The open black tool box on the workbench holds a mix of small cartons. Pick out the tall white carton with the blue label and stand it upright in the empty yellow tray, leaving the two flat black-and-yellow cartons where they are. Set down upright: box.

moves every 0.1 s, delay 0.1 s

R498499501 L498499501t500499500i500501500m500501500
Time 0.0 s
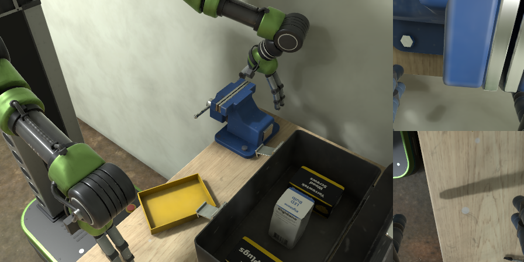C543 R449662341500600500576500435126t500425646i512574647m488574647e401575382 L544662464500600500424500565126t500575645i512426647m488426647e482576484

R500499499499500499500 L505494497499499498500t500491500i500509500m500509500
R503499497498500497500 L516488491497497495500t500488500i500512500m500512500
R506499495496500495500 L528479483495495491500t500489500i500511500m500511500
R507499494495500494500 L537473477494492489500t500496500i500499500m500499500
R508498493494500493500 L541467470492490488500t500489501i500508501m500508501
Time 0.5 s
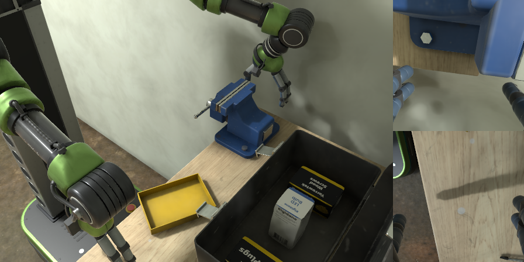C543 R451662340503600498576496435126t500425646i512574647m488574647e400576383 L550658461506600497422506562108t500563646i512438647m488438647e483575484

R507496493494500492500 L540465464490487488500t500497500i500504500m500504500
R506494494493500492500 L535465459488484489500t500497499i500503499m500503499
R504491496493500491500 L528466457486483491500t500501499i500498499m500498499
R502491498493500491500 L520469455485482494500t500485501i500509501m500509501
R500490500492500490500 L512473454485482496500t500499500i500501500m500501500
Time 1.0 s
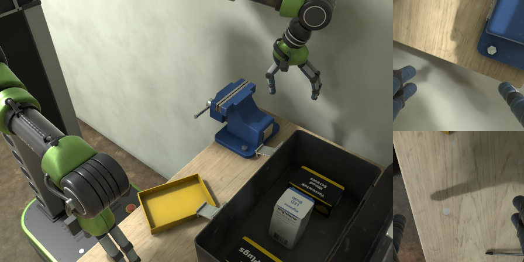C543 R454660337514598489575482436126t500425646i512574647m488574647e396581386 L565645445522597485414526543101t500559645i512440647m488440647e490566480

R498491501492500490500 L505477453484482498500t500502500i500501500m500501500
R496491502492500490500 L500480453484482499500
R496492503492500491500 L495483452483482501500
R495493503492500491500 L491485452483482502500
R495494504492500491500 L487487451483482503500
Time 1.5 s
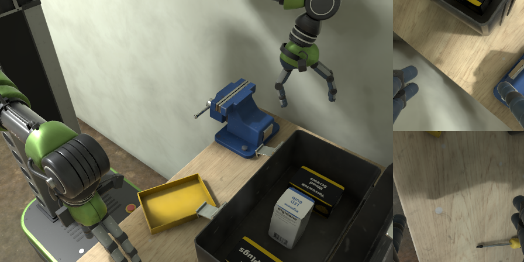C543 R454656337526594478572466439126t500425646i512574647m488574647e387589394 L567637426529592472407534514099t500558646i512442647m488442647e491564477

R495494504492500490500 L485489451483482503500
R495494504492500490500 L482492450483482504500
R495494504492500490500 L480493450483483504500
R495494503492500491500 L479494450484483504500
R495494503492500491500 L478496450484482503500
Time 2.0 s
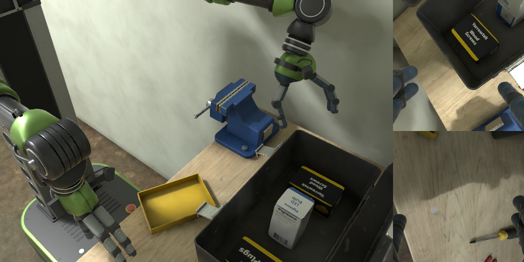C543 R453654338538587468566451444126t500425646i512574647m488574647e378595402 L561634405533585460406529483099t500559646i512442647m488442647e485568474

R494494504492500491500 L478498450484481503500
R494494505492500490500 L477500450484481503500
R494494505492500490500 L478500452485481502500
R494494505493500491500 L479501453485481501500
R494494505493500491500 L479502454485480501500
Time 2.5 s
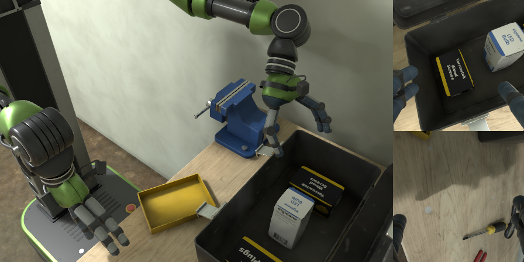C543 R451652340548578459559437450126t500425646i512574647m488574647e370599409 L553633385541578453413518455099t500559646i512442647m488442647e477574471

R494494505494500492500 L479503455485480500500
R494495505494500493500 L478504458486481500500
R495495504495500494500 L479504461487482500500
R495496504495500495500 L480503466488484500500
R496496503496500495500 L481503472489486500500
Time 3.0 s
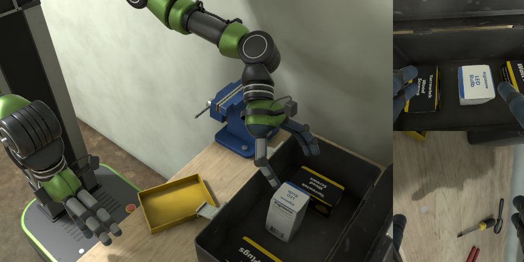C543 R450650341555569453552428455126t500425646i512574647m488574647e363601415 L545635368553570451428507431099t500559646i512442647m488442647e468578467

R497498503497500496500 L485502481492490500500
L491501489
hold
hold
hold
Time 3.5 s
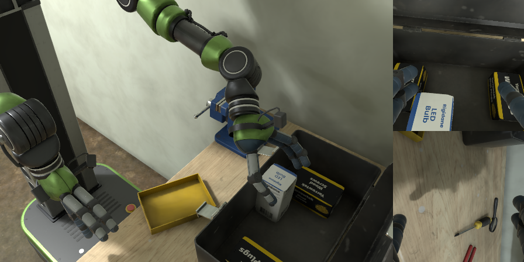C543 R449649341558565451549424457126t500425646i512574647m488574647e360601418 L541636361558566452436500423099t500559646i512442647m488442647e463580464

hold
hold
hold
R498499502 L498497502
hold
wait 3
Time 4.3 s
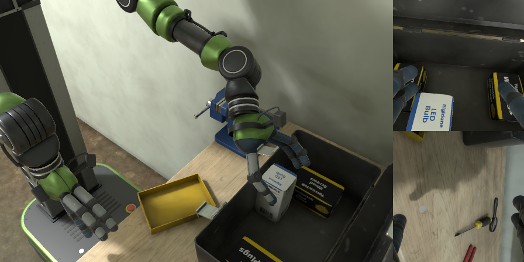C543 R449649342558565451549424458126t500425646i512574647m488574647e359601418 L541635361558566452436500423099t500559646i512442647m488442647e463580464

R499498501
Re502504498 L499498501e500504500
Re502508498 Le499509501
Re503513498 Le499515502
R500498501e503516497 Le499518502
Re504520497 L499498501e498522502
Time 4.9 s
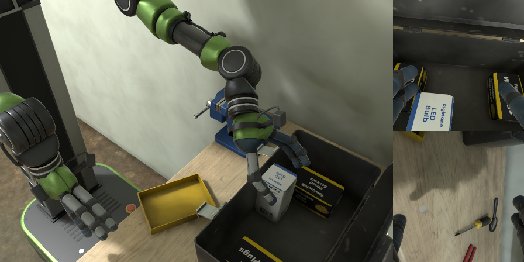C543 R449649342558565451549424457126t500425646i512574647m488574647e359604418 L541635361558566452436500423099t500559646i512442647m488442647e462583465

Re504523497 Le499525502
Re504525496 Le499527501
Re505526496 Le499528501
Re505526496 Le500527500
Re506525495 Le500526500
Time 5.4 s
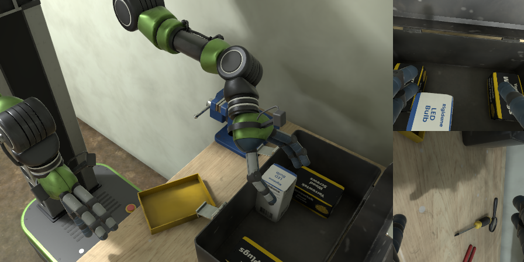C543 R449649342558565451549424458126t500425646i512574647m488574647e360613417 L541635361558566452436500423099t500559646i512442647m488442647e462593466

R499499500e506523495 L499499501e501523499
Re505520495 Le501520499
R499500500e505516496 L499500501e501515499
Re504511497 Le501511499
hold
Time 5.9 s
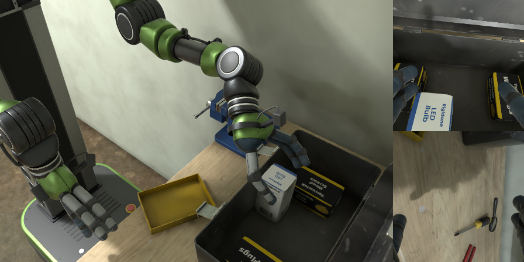C543 R449649342558565451549424458126t500425646i512574647m488574647e362622416 L541635361558566452436500423099t500559646i512442647m488442647e462602466

hold
hold
hold
L500499507503500503500
L501499512506500507500
L502499518509500512500
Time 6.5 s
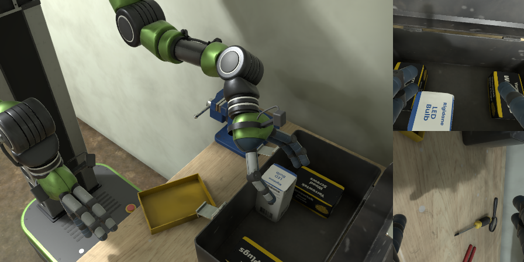C543 R449649342558565451549424458126t500425646i512574647m488574647e362623416 L541635362557567453436500423099t500559646i512442647m488442647e462604466

L503500521512500515500
L503500523513501516500
L503501523513501516500
L502501520511500514500
L501501517509500511500
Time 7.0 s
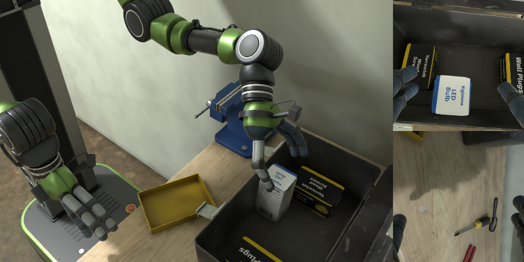C543 R449649342558565451549424458126t500425646i512574647m488574647e362623416 L542636370542583464435500424099t500559646i512442647m488442647e468599464

L501500512506500507500
hold
hold
L499500501501500501500
hold
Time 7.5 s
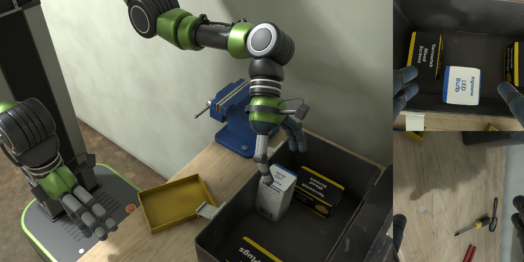C543 R449649342558565451549424458126t500425646i512574647m488574647e362623416 L543636374535589470435500424099t500559646i512442647m488442647e471596463

hold
hold
L501508499501500501500t500497500i500503500m500503500
L504517496501500502500t500496500i500504500m500504500
L505524495502500502500i500504500m500504500
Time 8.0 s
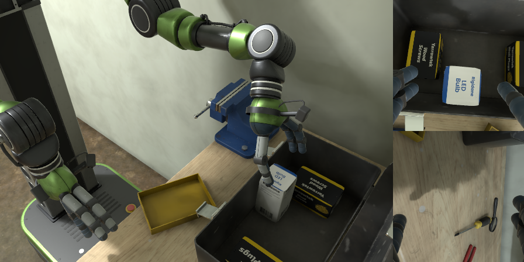C543 R449649342558565451549424458126t500425646i512574647m488574647e362623416 L543638373534589471435500424097t500558646i512443647m488443647e472595463

L505527495502500502500t500496500i500504500m500504500
L504526497t500496500i500504500m500504500
L503523498t500496500i500504500m500504500
L502519499t500496500i500505500m500505500
L501515500t500496500i500505500m500505500
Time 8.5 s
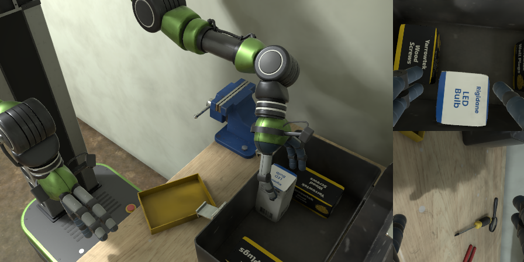C543 R449649342558565451549424458126t500425646i512574647m488574647e362623416 L545648371532591473435500424085t500552646i512449647m488449647e475590459

L500512500t500496500i500505500m500505500
L500509500t500496500i500505500m500505500
Lt500496500i500505500m500505500
Lt500496500i500505500m500505500
Lt500496500i500505500m500505500
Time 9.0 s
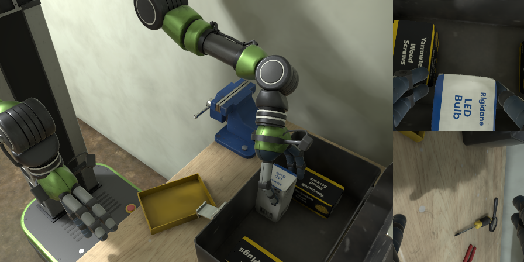C543 R449649342558565451549424458126t500425646i512574647m488574647e362623416 L545653371532591473435500424073t500546646i512456647m488456647e476588458

Lt500495500i500505500m500505500
Lt500495500i500505500m500505500
Lt500495500i500505500m500505500
Lt500495500i500505500m500505500
Lt500495500i500505500m500505500
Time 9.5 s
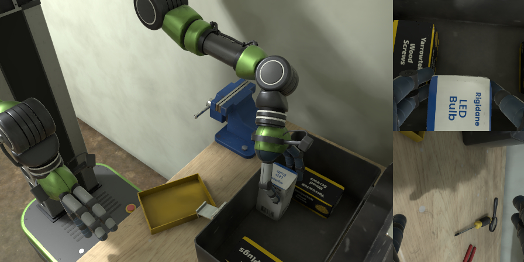C543 R449649342558565451549424458126t500425646i512574647m488574647e362623416 L545653371532591473435500424061t500540646i512462647m488463647e476588458

Lt500500499i500500499m500501500
Lt500495499i500504499m500503499
L499498501t500490498i500508499m500507499
L499491501t500485498i500511499m500510499
L499483501m500510499
L498473501t500486498i500512498m500511498
L498464501m500512498
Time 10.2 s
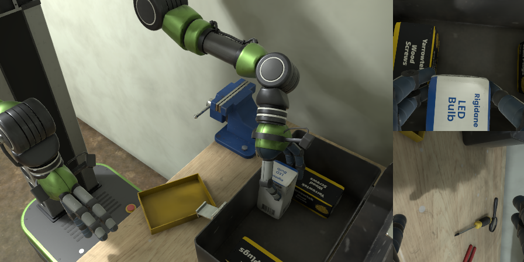C543 R449649342558565451549424458126t500425646i512574647m488574647e362623416 L545650371532591473435500424056t500537645i512464647m488464647e476588458

L498454501
L499447501
L499443502
L499442502
L499446501
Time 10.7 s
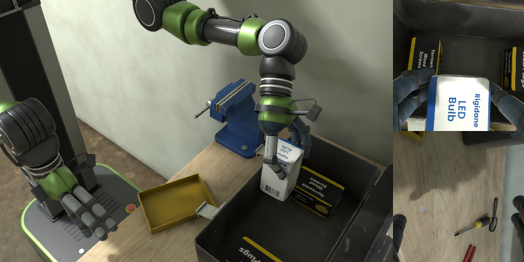C543 R449649342558565451549424458126t500425646i512574647m488574647e362623416 L545631371532591473435500424056t500537645i512464646m488465647e476589459

L499453501
L499467501
hold
hold
hold
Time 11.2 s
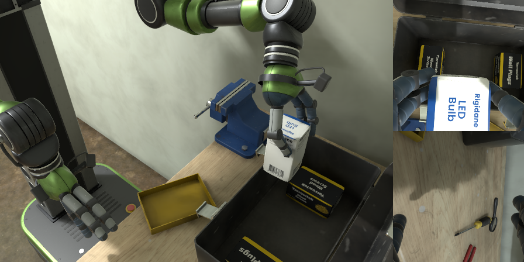C543 R449649342558565451549424458126t500425646i512574647m488574647e362623416 L545617371532591473435500424056t500537645i512464646m488465647e477587457

hold
hold
L485498501500503500500
L471499502500506500500
L456499502500509500500
L447500502500510500500
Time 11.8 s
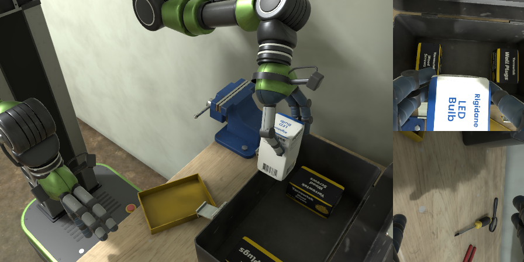C543 R449649342558565451549424458126t500425646i512574647m488574647e362623416 L540617371531591472433500426056t500537645i512464646m488465647e476588458

L439501502500512500500
L434503502500513500500
L432506503500514500500
L431510503500514501500
L433517503500514501500
